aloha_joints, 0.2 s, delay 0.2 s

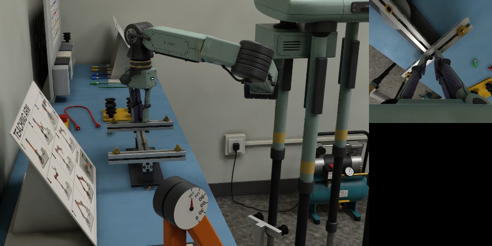R joints -74 111 75 117 65 94 -93, 622 73 964, 0 0 -100, 73 -68 0, 18. Torso joints 618. Base. Camera 740 1611 1452, -15 -94 -32, -99 16 1
[-1.288, 1.931, 1.303, 2.036, 1.132, 1.635, -1.629, 0.15, 0.618, 0.000, 0.000, 0.000]

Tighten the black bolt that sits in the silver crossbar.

[-1.278, 1.955, 1.324, 2.017, 1.120, 1.615, -2.585, 0.15, 0.618, 0.000, 0.000, 0.000]
